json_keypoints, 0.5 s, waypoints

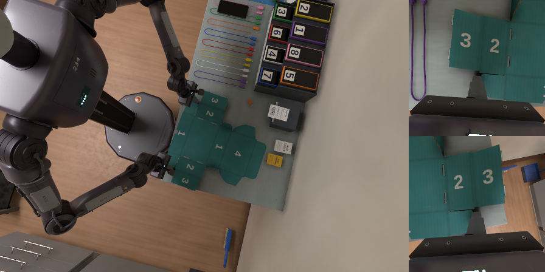R 396 -175 18, 34 -2 -94, -1 -100 2, 0. L 400 177 18, 34 1 -94, -1 -100 -2, 0. Base. Camera 551 -105 1246, -4 11 -99, 94 33 -1
{"right": {"points": [354.5, -172.0, 130.9, 395.7, -164.5, 18.0, 395.5, -184.5, 18.3]}, "left": {"points": [358.3, 175.4, 130.3, 399.5, 166.9, 17.5, 399.6, 186.9, 17.8]}, "base": [0.0, 0.0, 0.000]}

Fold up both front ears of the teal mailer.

{"right": {"points": [353.8, -149.8, 173.5, 395.1, -140.5, 60.8, 394.9, -160.5, 60.9]}, "left": {"points": [357.2, 152.0, 173.3, 398.5, 141.4, 60.6, 398.7, 161.4, 60.6]}, "base": [0.3, 0.7, 0.000]}
